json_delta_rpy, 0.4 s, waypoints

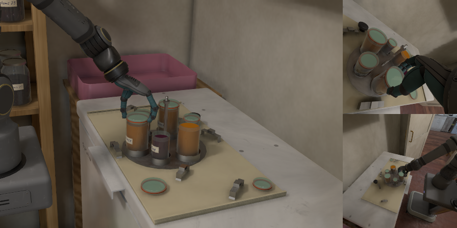R 421 57 115, 0 0 -100, 86 -52 0, 55, tips 13 5 104, 18 73 105, 3 72 105. Base. Camera 71 -927 562, 38 84 -39, 92 -39 5

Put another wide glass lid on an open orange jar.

{"arm": {"position": {"x": -0.7, "y": -4.1, "z": 11.0}, "rotation": {"roll": 0.0, "pitch": 0.0, "yaw": 1.5}, "grip": 0.85, "thumb": {"thumb_x": 0.0, "thumb_y": -7.6, "thumb_z": 0.0}, "index": {"index_x": 0.0, "index_y": 8.3, "index_z": 0.0}, "middle": {"middle_x": 0.0, "middle_y": 8.8, "middle_z": 0.0}}, "base": {"forward": 0.0, "left": -0.1, "turn_left": 0.0}}
